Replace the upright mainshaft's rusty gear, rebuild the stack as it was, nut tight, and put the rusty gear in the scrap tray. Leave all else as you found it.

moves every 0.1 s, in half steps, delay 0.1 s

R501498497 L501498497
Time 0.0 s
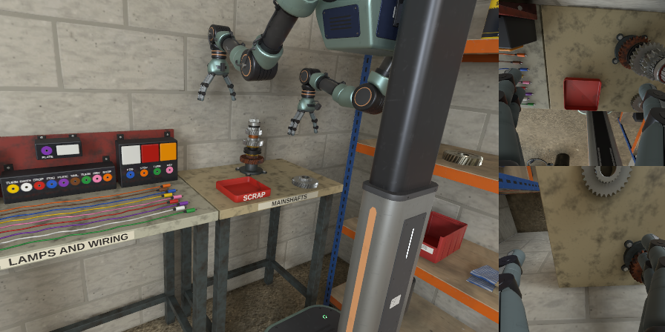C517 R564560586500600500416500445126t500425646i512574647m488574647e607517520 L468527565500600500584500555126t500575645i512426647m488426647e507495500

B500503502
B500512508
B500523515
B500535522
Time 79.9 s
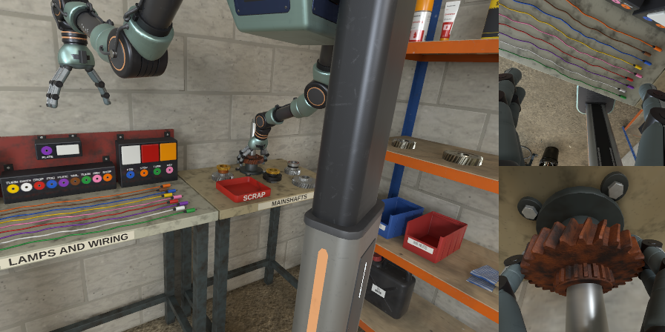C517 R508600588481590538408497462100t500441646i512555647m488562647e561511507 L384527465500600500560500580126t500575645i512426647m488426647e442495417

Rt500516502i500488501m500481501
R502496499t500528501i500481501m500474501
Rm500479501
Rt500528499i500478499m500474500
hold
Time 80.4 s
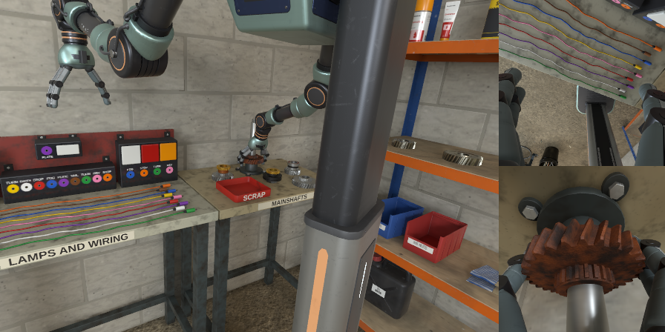C517 R508601588481590538408497462096t500443646i512553647m488559647e561511507 L384527465500600500560500580126t500575645i512426647m488426647e442495417

Rt500526500
hold
hold
R501492497
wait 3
R498488496
R498484496
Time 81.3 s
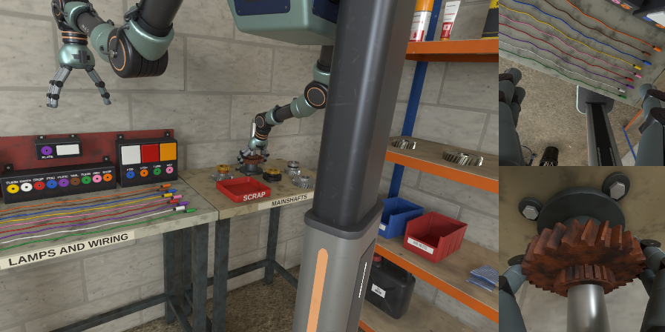C517 R508601588481590538408497462096t500443646i512553646m488559647e561511507 L384527465500600500560500580126t500575645i512426647m488426647e442495417

R499480498
R499478498
R499476498
R499476498
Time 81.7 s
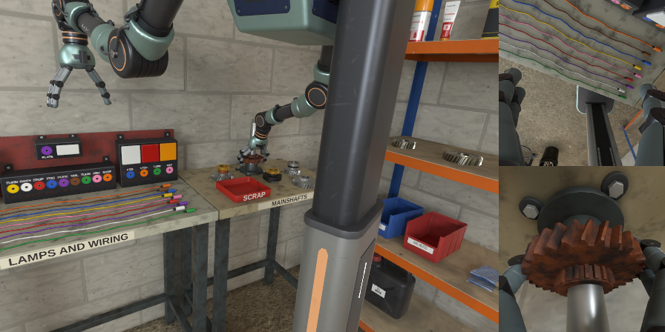C517 R508600588481591538408497462096t500443646i512553646m488559647e562511507 L384527465500600500560500580126t500575645i512426647m488426647e442495417

R499472498
R500460496
R500452496
R500446496
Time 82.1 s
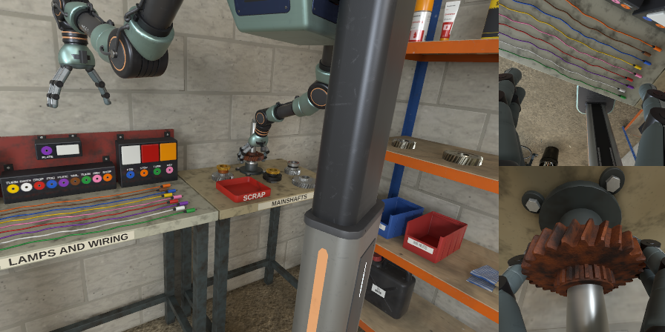C517 R508596588481590538408497462096t500443646i512553646m488559647e565511507 L384527465500600500560500580126t500575645i512426647m488426647e442495417

R500438496
R500430496
R500424496
R501424497
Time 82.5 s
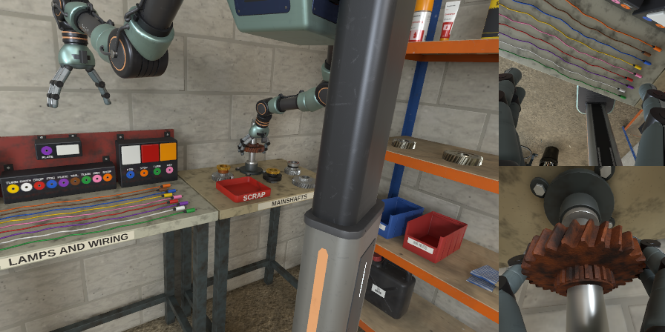C517 R508585588481590538408497462096t500443646i512553646m488559647e571509508 L384527465500600500560500580126t500575645i512426647m488426647e442495417

R499422498
R500422496
R500422496
R500422496
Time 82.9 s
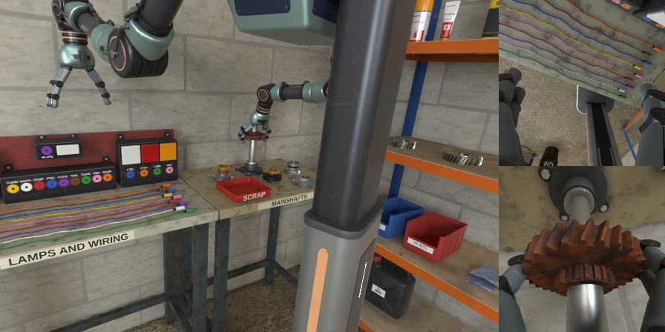C517 R508571588481590538408497462096t500443646i512552646m488559647e578505511 L384527465500600500560500580126t500575645i512426647m488426647e442495417

R500422496
R501420497
R500422496
R499424494
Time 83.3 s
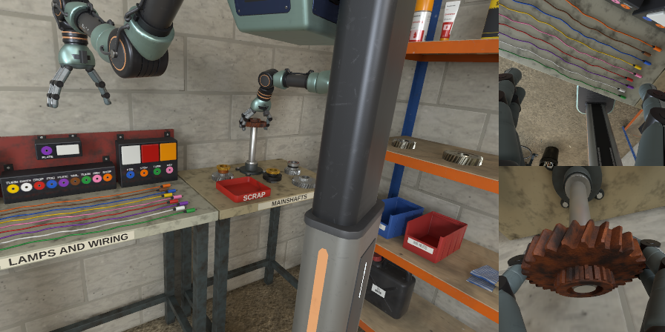C517 R508557588481590538408497462096t500443646i512552646m488559647e583500516 L384527465500600500560500580126t500575645i512426647m488426647e442495417

R500434487500498500500
R501442477501494502500
R500460457501490502500
R498478437500486500500
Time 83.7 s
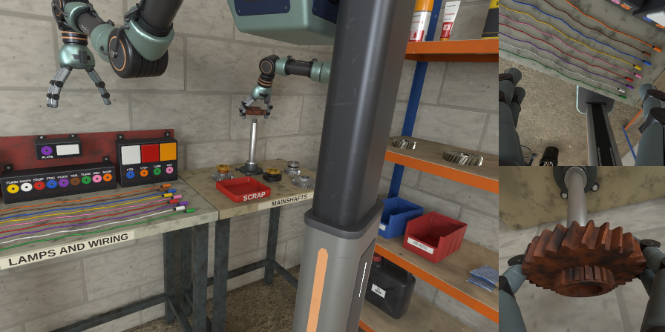C517 R508546587480590538408497461096t500443646i512552646m488559647e588492522 L384528465500600500560500580126t500575645i512426647m488426647e442495417

R496492416500478500500
R495502401500472500500
R495514394500468500500
R495524396500466500500
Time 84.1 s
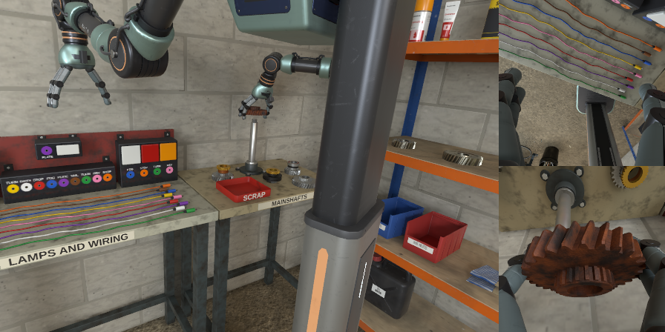C517 R506545570474590534416497446096t500443646i512552646m488559647e596489519 L384527465500600500560500580126t500575645i512426647m488426647e442495417

R494534399500464500500
R496540407501464502500
R496548412501462502500
R495552419500464500500
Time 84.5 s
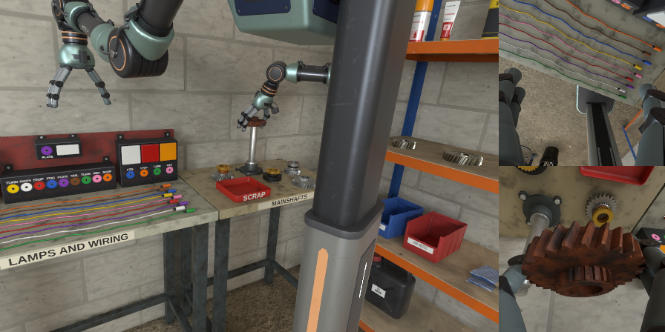C517 R505554549466590527433497426096t500443646i512552646m488559647e600495507 L384527465500600500560500580126t500575645i512426647m488426647e442495417

R496554429500466500500
R497552438500468500500
R498556442500468500500
R498552449499470498500
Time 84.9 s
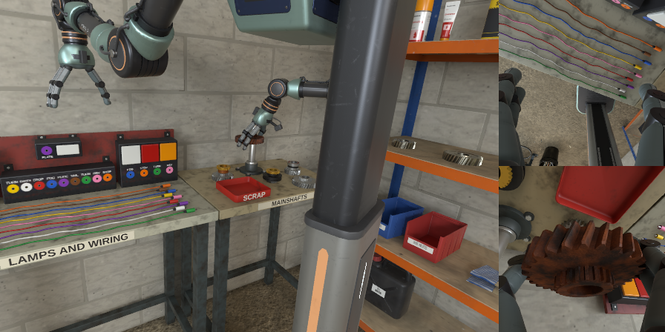C517 R504568534461590517454497411096t500443646i512552646m488559647e599505490 L384527465500600500560500580126t500575645i512426647m488426647e442495417

R500552457497476495500
R497554465496480493500
R498554471495484487500
R498552479495488482500
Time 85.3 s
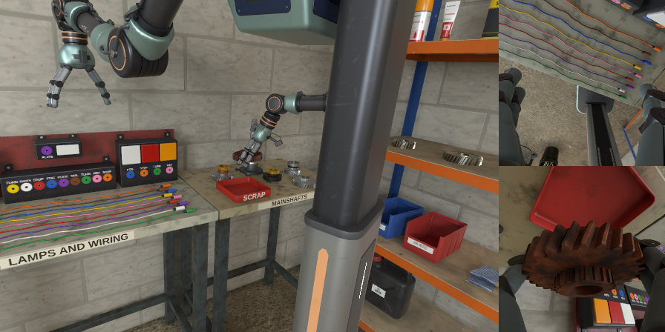C517 R503582525461592508472497404096t500443646i512552646m488559647e592511479 L384527465500600500560500580126t500575645i512426647m488426647e442495417

R498552483496490480500
R498552488495494478500
R498546492495496478500
R499540494495498478500
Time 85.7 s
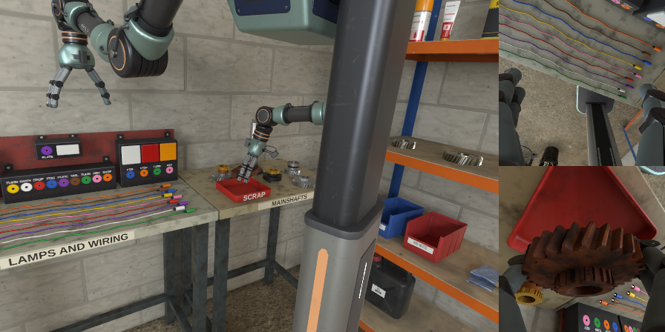C517 R502595522475597502479497402096t500443646i512552646m488559647e579517475 L384527465500600500560500580126t500575645i512426647m488426647e442495417

R500528496497500481500
R501518497498500488500
R501510497499500494500
R501512497t500519501i500486501m500480501
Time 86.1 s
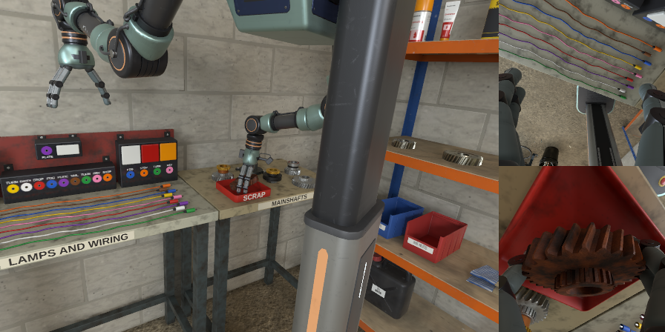C517 R502604521488599499480496402095t500443646i512551646m488559647e568520475 L384528465500600500560500580126t500575645i512426647m488426647e442495417

R503506496t500506501i500495501m500493501
Rt500499500i500501500m500501500
Rt500498500i500502500m500502500
Rt500498500i500503500m500503500
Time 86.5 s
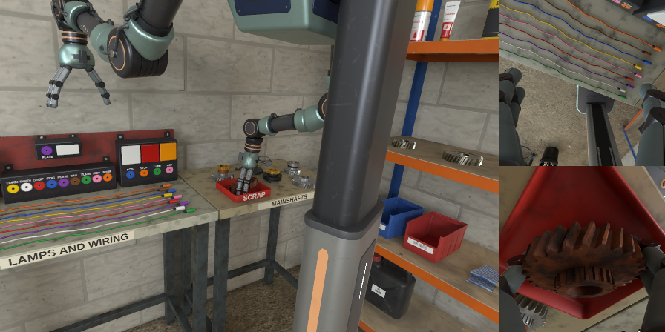C517 R502607521490599499480497402098t500441646i512553647m488560647e567520475 L384527464500600500560500580126t500575645i512426647m488426647e442495417

Rt500498500i500501500m500504500
Rt500490500i500510501m500512500
Rt500489501i500515501
Rt500492500i500512500m500506500
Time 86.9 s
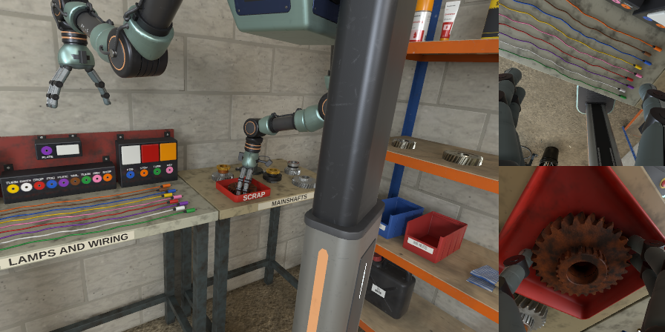C517 R502607521490599499479496402110t500436646i512559646m488566647e567520475 L384528465500600500560500580126t500575645i512426647m488426647e442495417

Rt500496500i500507500
hold
hold
hold
Ri500501499
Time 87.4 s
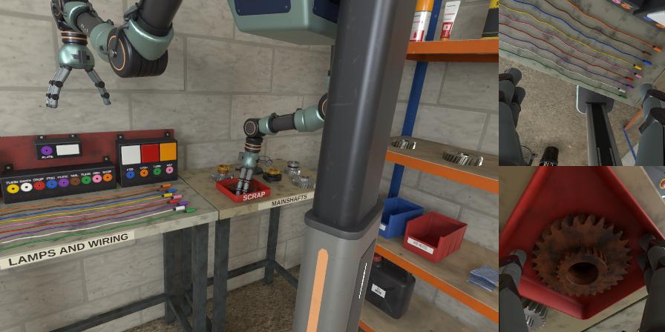C517 R502607521490599498479496402126t500426646i512572647m488573647e567520476 L384527465500600500560500580126t500575645i512426647m488426647e442495417

Ri500502499
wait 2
Ri500502499
hold
R501502497
Ri500503499
R504500498
hold
R502500499
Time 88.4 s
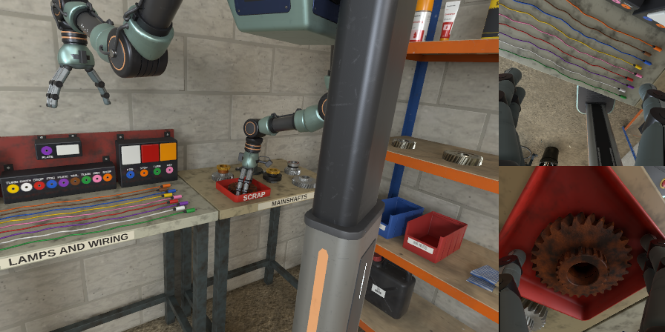C517 R502607521490599499479497402126t500426646i512572647m488573647e567520475 L384527464500600500560500580126t500575645i512426647m488426647e442495417

hold
hold
hold
Rt500501500
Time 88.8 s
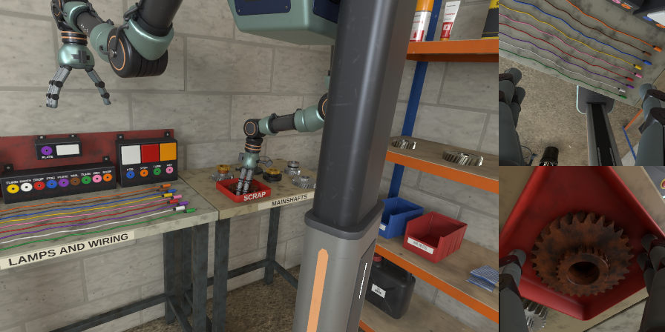C517 R502607521490599499479497402126t500426646i512573646m488573647e567520475 L384527464500600500560500580126t500575645i512426647m488426647e442495417

hold
Ri500499500
Rt500501500
R502492499t500499500i500500501m500501500
R504474500i500501500
R512452505501504502500m500501500
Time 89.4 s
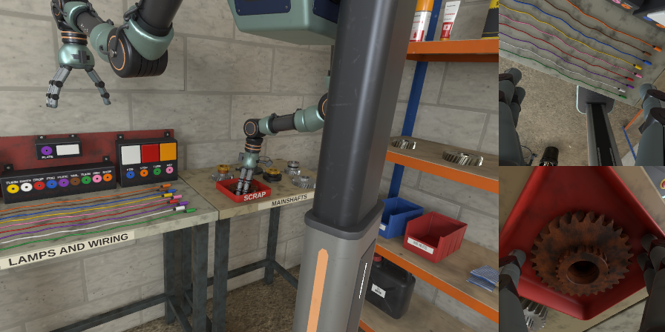C517 R502607521490599499479497402126t500426645i512573646m488573647e567520475 L384527465500600500560500580126t500575645i512426647m488426647e442495417

R532434513507512505500
R553426519512520510500
R573438527513528511500
R584452534516532512500t500504500i500497500m500497500
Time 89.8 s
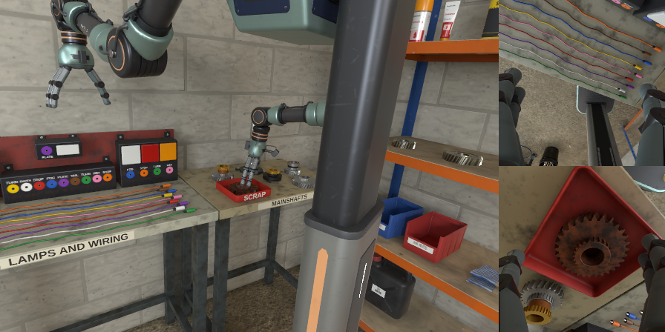C517 R509594524486599504471500404126t500425645i512574646m488574647e580517476 L383527465500600500560500580126t500575645i512426647m488426647e442495417

R590462538515536510500t500509503i500493502m500493502
R591470540511538508500t500504500i500496500m500496500
R595476542506538503500t500509503i500493502m500493502
R598484543503538501500t500497499i500501499m500502499
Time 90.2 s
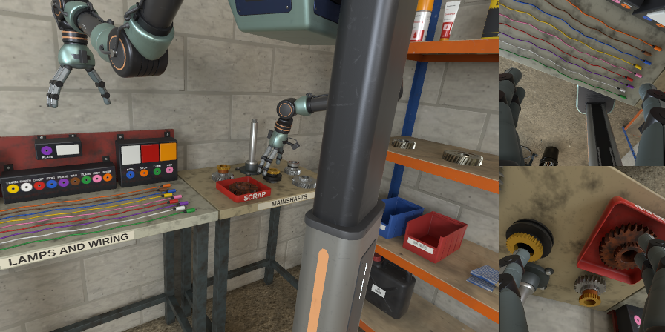C517 R528586532482597518447506415121t500431647i512569647m488569648e604502486 L384527465500600500560500580126t500575645i512426647m488426647e442495417

R598494543496536497500t500497499m500502499
R598502543491536496500t500496498
R591510542486534496500
R585520541483530498500
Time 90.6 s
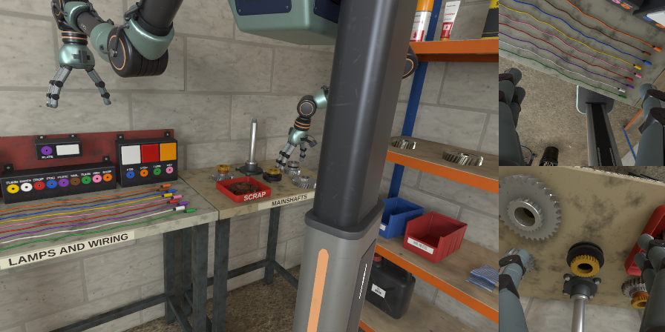C517 R549584542489597520426505433123t500430646i512569647m488569647e615482503 L384527465500600500560500580126t500575645i512426647m488426647e442495417

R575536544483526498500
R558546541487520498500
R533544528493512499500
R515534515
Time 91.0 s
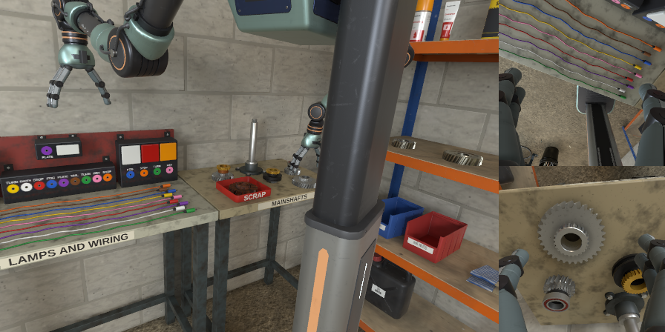C517 R565592552494599510415500448123t500430646i512570646m488570647e614479508 L384527465500600500560500580126t500575645i512426647m488426647e442495417

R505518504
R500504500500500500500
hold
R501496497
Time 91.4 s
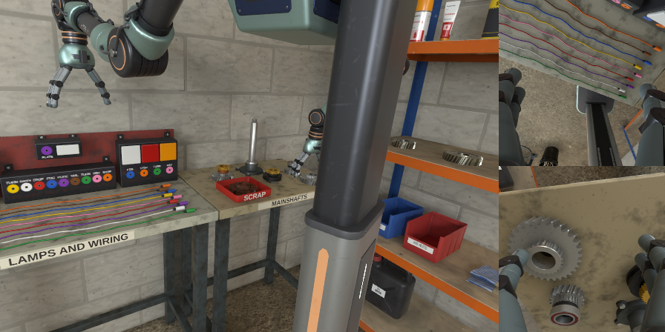C517 R567597554493599509414499450123t500430646i512570646m488570647e611485506 L384527465500600500560500580126t500575645i512426647m488426647e442495417

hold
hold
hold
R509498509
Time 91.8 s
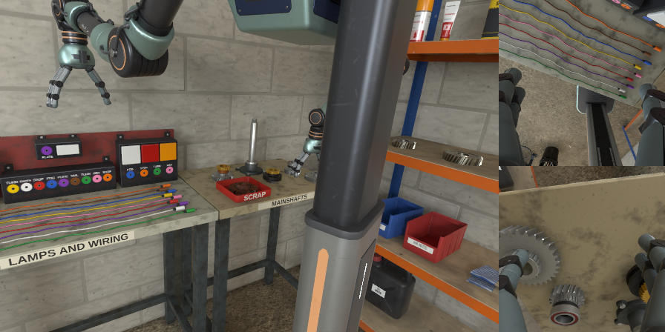C517 R567597554493599508414499450123t500430646i512570646m488570647e611485506 L384527465500600500560500580126t500575645i512426647m488426647e442495417

R520498521
R532496535
R542496545
R547498550
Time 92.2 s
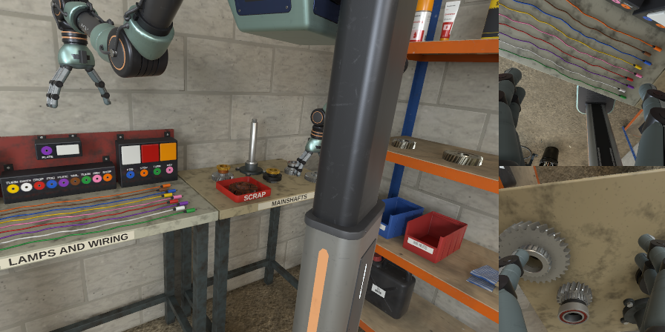C517 R571597558493599508414499450123t500430646i512570646m488570647e611484508 L384527465500600500560500580126t500575645i512426647m488426647e442495417

R545498546
R534496534
R523496522
R512496510
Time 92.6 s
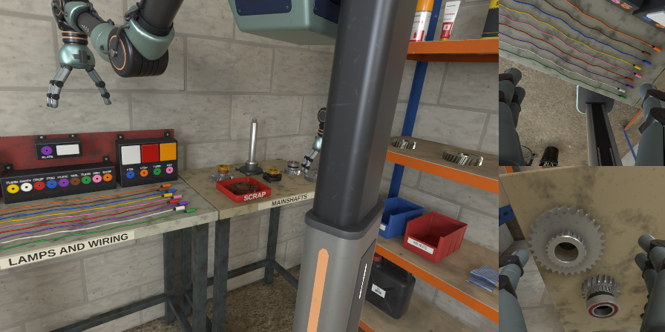C517 R580597568493599508414498450123t500430646i512570646m488570647e609483511 L384527465500600500560500580126t500575645i512426647m488426647e442495417

hold
R501498497
hold
R502500499
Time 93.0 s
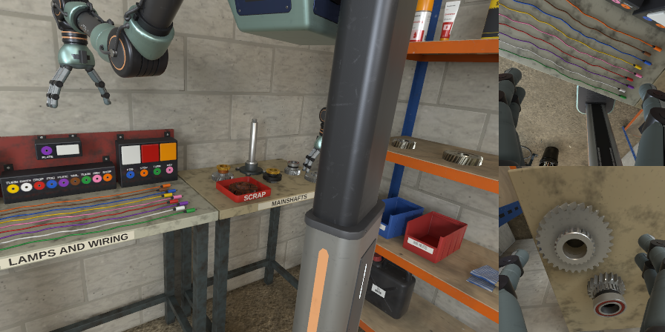C517 R581597570493599508414499450123t500430646i512570646m488570647e608484512 L384527465500600500560500580126t500575645i512426647m488426647e442495417

R506512506
R509526513
R507536512
R502542508t500505500i500495500m500496500
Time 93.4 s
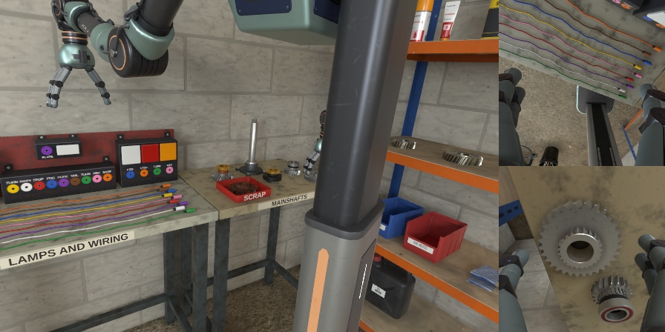C517 R583601572493599508414498450123t500430646i512570646m488570647e605488511 L384527465500600500560500580126t500575645i512426647m488426647e442495417

R499534503t500512500i500488500m500488500
R499522498t500512500i500488500m500488500
R501510497t500509500i500488500m500489500
Rt500500501i500499500m500501500
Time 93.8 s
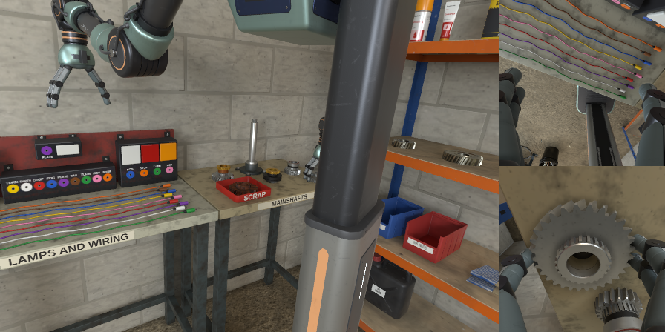C517 R583608573493599508414498450105t500439646i512561647m488561647e597495510 L384527465500600500560500580126t500575645i512426647m488426647e442495417

Rt500506503i500493502m500494502
Rt500518503i500485502m500485502
Rt500527502i500478502m500478502
hold
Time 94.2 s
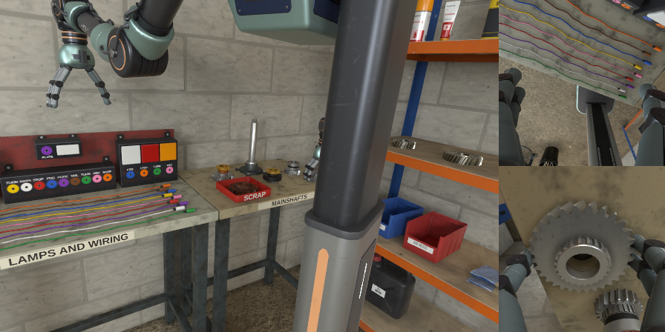C517 R583608573493599508414499450103t500439647i512559647m488559647e597496510 L384527465500600500560500580126t500575645i512426647m488426647e442495417

Rt500530499i500476500m500477500
Ri500477500
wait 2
R499494498
R499490498
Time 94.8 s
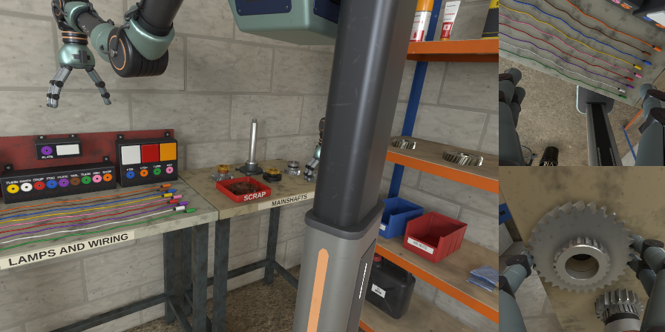C517 R583608573493599508414498450101t500439646i512557647m488558647e597496510 L384527465500600500560500580126t500575645i512426647m488426647e442495417

R499486498
R499482498
R501480497
R499476498502500499500
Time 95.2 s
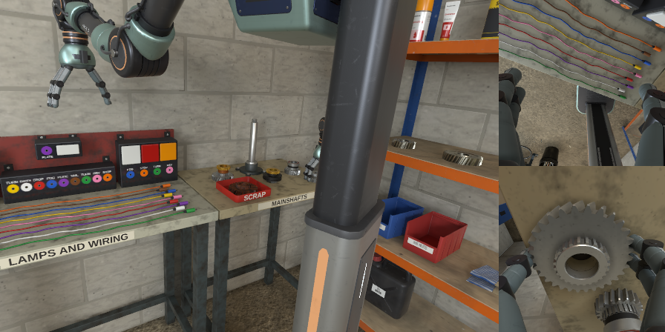C517 R583608573493599508413498450101t500439646i512557647m488558647e598495510 L384527465500600500560500580126t500575645i512426647m488426647e442495417

R501472497
R501464497
R501448497
R499444494
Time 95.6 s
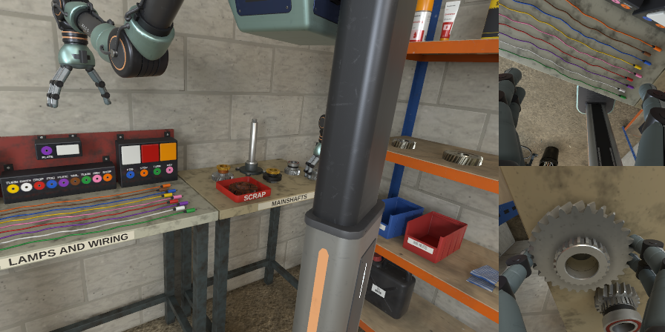C517 R583604573494599508413499450101t500439646i512557647m488558647e601492511 L384527465500600500560500580126t500575645i512426647m488426647e442495416

R494452485500498500500
R488462473500496500500
R480474458500492500500
R476484447500490500500
